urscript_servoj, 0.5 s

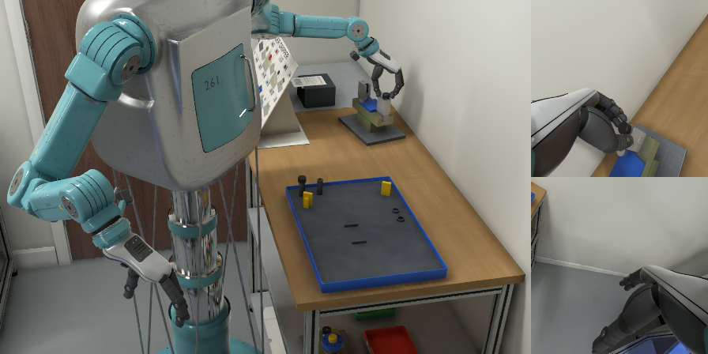R joints -22 29 46 124 53 -83 -15, 286 -482 1093, 0 0 -100, 100 0 0, 96, tips 15 -12 123, 21 106 124, 4 106 125. L joints -35 48 45 79 67 -48 -16, 234 696 1011, -1 0 -100, -90 -44 1, 25, tips 15 -27 124, 23 -67 126, 7 -67 126. Torso joints 513. Base. Camera 910 -1150 1888, -44 73 -52, 86 51 -1
servoj([-0.3889, 0.5040, 0.8014, 2.1574, 0.9220, -1.4481, -0.2612]) # right
rq_move(0) # right
set_thumb([0.015, -0.012, 0.123]) # right
set_index([0.021, 0.106, 0.124]) # right
set_middle([0.004, 0.106, 0.125]) # right
servoj([-0.6147, 0.8295, 0.7841, 1.3818, 1.1634, -0.8457, -0.2727]) # left
rq_move(189) # left
set_thumb([0.015, -0.027, 0.124]) # left
set_index([0.023, -0.067, 0.126]) # left
set_middle([0.007, -0.067, 0.126]) # left
set_torso([0.513])
set_base([0.000, 0.000, 0.0000])

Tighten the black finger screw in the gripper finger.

servoj([-0.3885, 0.5042, 0.8003, 2.1566, 0.9213, -1.4474, -0.2615]) # right
servoj([-0.2845, 0.6382, 0.6977, 1.5802, 0.1750, -1.3167, 0.9456]) # left
rq_move(186) # left
set_thumb([0.015, -0.026, 0.124]) # left
